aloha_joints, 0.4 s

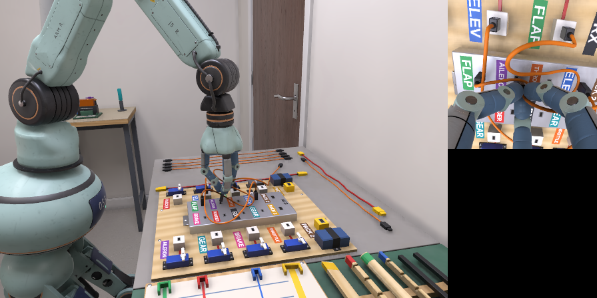R joints 27 24 110 6 39 -8, 395 -210 68, 0 0 -100, 92 -40 0, 1, tips 0 -8 146, 8 6 147, -7 4 147. Torso joints 270. Base. Camera 302 -831 367, 15 94 -31, 98 -17 -4
[0.471, 0.416, 1.926, 0.100, 0.673, -0.135, 0.01, 0.000, -0.008, 0.146, 0.008, 0.006, 0.147, -0.007, 0.004, 0.147, 0.270, 0.000, 0.000, 0.000]

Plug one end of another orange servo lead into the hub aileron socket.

[0.477, 0.428, 1.925, 0.103, 0.663, -0.143, 0.00, 0.000, -0.007, 0.146, 0.007, 0.004, 0.147, -0.006, 0.004, 0.147, 0.270, 0.000, 0.000, 0.000]
